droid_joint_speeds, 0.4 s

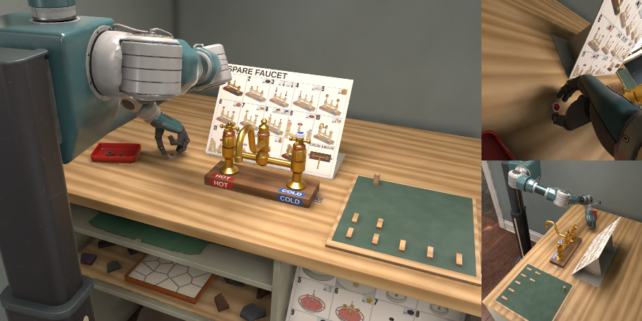R joints 77 2 -111 68 55 -88 130, 585 33 889, 0 -1 -100, 60 -80 0, 33, tips 15 23 124, 23 71 126, 6 70 125, -10 40 66, -22 39 59. Torso joints 804. Base. Camera -636 -498 1512, 87 22 -45, 25 -97 2

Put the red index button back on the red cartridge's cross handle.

[-0.05, -0.02, -0.01, -0.06, -0.03, 0.04, -0.01, 0.66, 0.000, 0.000, 0.000, 0.000, 0.000, 0.000, 0.000, 0.000, 0.000, 0.000, 0.000, 0.000, 0.000, 0.000, 0.000, 0.000, 0.000, 0.000, 0.000]
